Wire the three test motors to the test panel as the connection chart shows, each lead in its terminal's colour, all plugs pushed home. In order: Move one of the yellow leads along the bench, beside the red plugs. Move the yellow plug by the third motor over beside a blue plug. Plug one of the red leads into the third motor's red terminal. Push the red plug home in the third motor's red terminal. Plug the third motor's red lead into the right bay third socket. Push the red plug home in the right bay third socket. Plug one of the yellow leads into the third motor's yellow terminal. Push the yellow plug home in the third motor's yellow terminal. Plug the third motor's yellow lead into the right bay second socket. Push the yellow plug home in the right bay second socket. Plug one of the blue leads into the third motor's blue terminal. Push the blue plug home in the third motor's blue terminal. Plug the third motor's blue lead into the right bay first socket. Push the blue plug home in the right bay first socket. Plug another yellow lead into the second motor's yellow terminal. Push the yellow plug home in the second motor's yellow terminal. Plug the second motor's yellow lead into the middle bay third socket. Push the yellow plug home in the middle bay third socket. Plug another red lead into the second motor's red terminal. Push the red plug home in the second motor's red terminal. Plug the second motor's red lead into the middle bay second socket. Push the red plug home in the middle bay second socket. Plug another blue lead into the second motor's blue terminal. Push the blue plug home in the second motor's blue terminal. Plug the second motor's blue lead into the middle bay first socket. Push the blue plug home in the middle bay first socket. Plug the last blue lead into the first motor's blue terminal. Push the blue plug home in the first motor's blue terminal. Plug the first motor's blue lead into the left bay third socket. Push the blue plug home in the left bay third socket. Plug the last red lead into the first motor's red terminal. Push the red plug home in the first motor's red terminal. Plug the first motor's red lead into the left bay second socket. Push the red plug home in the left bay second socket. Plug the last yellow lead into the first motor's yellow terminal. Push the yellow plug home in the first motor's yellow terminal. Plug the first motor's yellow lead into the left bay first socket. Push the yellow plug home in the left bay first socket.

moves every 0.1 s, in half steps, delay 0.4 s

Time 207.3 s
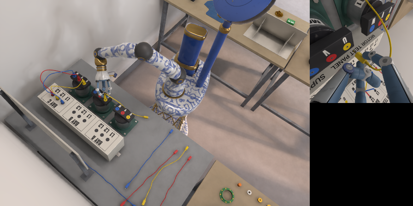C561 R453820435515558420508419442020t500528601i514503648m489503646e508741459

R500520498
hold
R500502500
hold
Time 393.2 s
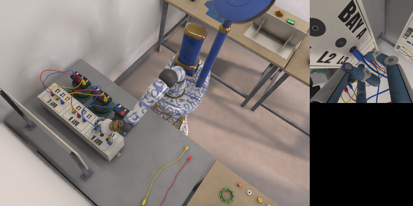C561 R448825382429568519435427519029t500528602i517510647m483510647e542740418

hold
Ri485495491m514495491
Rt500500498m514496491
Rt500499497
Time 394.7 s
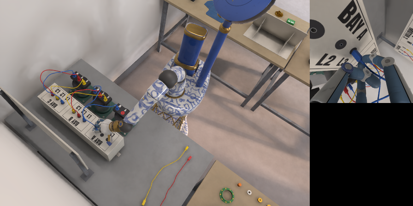C561 R447828382429567519435426519017t500527600i509507642m491506642e541741416

R496500501
R495492503
R497488503
R498490502
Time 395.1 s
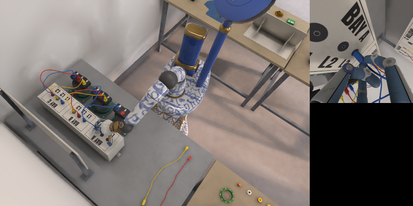C561 R448828382428567519435426519019t500528599i509509643m491509642e541741416

Rt500501503
Ri485498492m514498492
hold
Rt500500498i504503500m495503500
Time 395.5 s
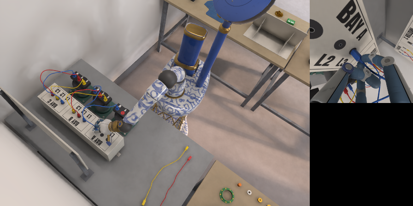C561 R446827382429568519435427519015t500527599i509503642m492503641e541741417

Ri507504499m493504499
hold
Ri507503499m493503499
Ri509507503m491506503
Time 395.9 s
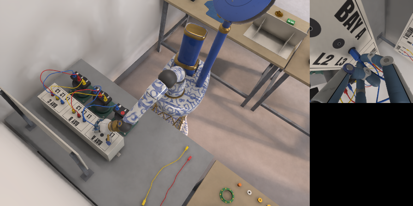C561 R446826382429568519435427519015t500528602i509501642m492502641e541740417

Rt500500501i506506505m494505505
Rt500500502i501504504m499503504
Rt500500502i499502503m501502503
Rt500500502m500501503
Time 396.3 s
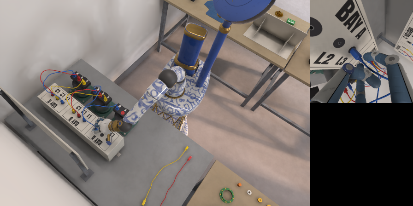C561 R447826382429568519435427519027t500528600i518506641m483506640e541740418

hold
hold
hold
R519484494i500500501
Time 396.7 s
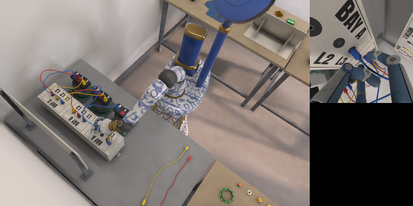C561 R447826382429568519435427519033t500528602i520511646m480511647e541740418

R541464489499500496500
R556442485498500490500
R561430486497502484500
R568424491496510482500
R577424497496516482500
R587428503494522483500
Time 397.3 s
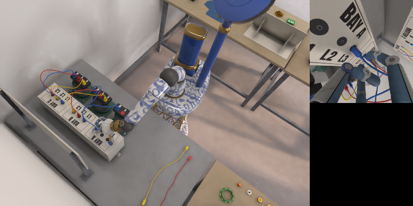C561 R452821381430569519433428519033t500528603i520511647m480511647e545736421

R592430506495528485500
R592432508495530485500
R592432510494530483500
R587430515492530481500
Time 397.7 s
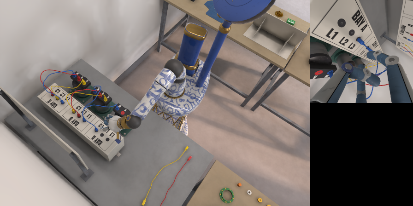C561 R467806379440577521427437526033t500528602i520511647m480511647e550729430

R579432515490530482500
R561444515490526484500
R543458511493520487500
R522476507
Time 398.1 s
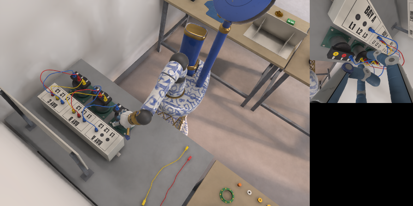C561 R485793381452584526428445542033t500528602i520511647m480511647e554726434

R509492502499504496500
hold
hold
B500501500
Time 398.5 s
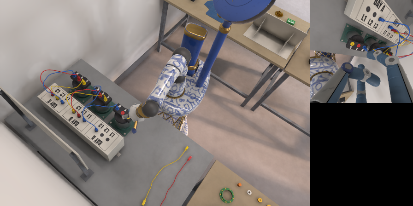C561 R499781384466590527431457558033t500528602i520511647m480511647e556723440

B502507500
B504517500
B507529500
B509540500
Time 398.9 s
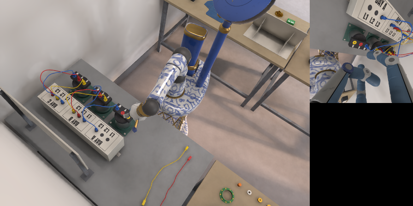C561 R500781384468591527431458559033t500528602i520511647m480511647e556724440

B511549500
B512553500
B513555501
B513554501
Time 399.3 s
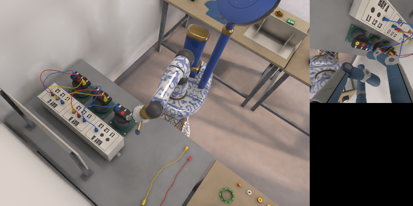C561 R507781379468591527431458559033t500528602i520511647m480511647e566724433

B511549500
B509541500
B507531500
B505519500
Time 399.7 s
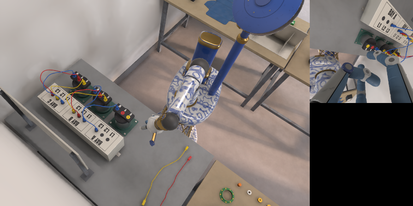C561 R523781367468591527431458559033t500528602i520511647m480511647e580724422

hold
hold
hold
hold
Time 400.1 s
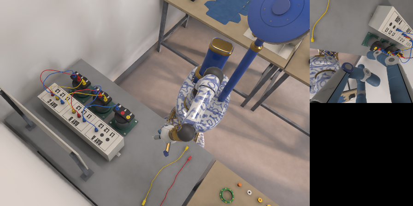C561 R538781356467591527431458559033t500528602i520511647m480511647e594724412

hold
hold
R508510498497492495500
R516522497492484492500
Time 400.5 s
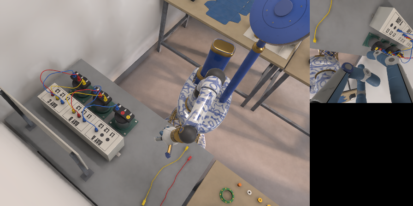C561 R539781354468591527431458559033t500528602i520511647m480511647e596724410

R522532497489478486500
R528538496488474482500
R530542495489470480500
R527542494489470478500
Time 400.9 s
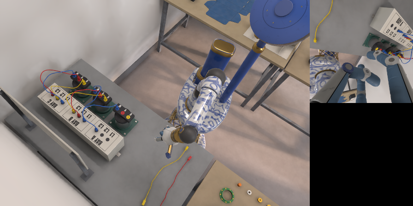C561 R539782354468591526429459558033t500528602i520511647m480511647e596723411

R527542494488470476500
R527544494491470477500
R527542494491470477500
R529542493493470477500
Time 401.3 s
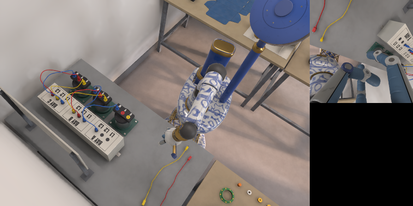C561 R545790353475596514416472546033t500528602i520511647m480511647e597721417

R529542493494470475500
R529544493497470476500
R527544492497472476500
R529542491499472476500
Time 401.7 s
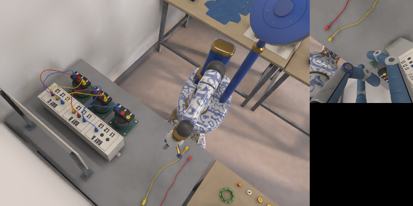C561 R552800351491600502404491525033t500528602i520511647m480511647e596721419

R529542491501470475500
R529544491501470475500
R527544492503470475500
R529544491503470477500
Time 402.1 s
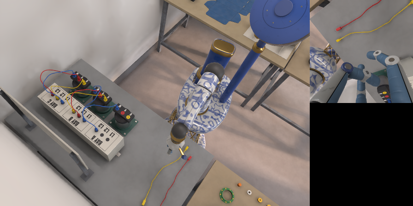C561 R559809349508600500400508504033t500528602i520511647m480511647e593722415

R529544491505470476500
R529544491507470476500
R528546490509470477500
R528546490509472477500
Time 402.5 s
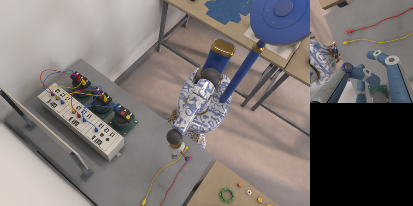C561 R565818348526597505405526482033t500528602i520511647m480511647e588726407

R529546491510472479500
R529546491510470479500
R528546490512470479500
R528546490514472480500
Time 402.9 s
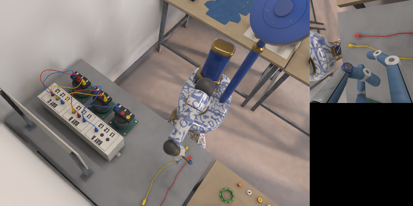C561 R572828346539591518417542464033t500528602i520511647m480511647e582734396

R529548491515472482500
R531550493515472482500
R530560497513476487500
R528568506510480490500
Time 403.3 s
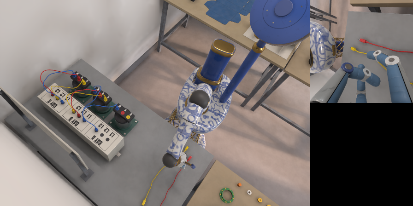C561 R578837344546582534434557452033t500528602i520511647m480511647e577744385

R523564511505488495500
R517550513
R508528510
hold
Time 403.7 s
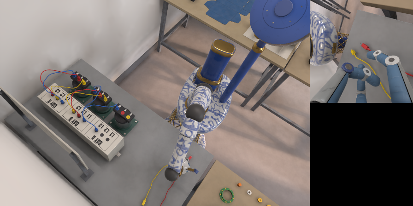C561 R584849344547572551450569448033t500528602i520511647m480511647e576758374

hold
hold
R507508513
R514518526
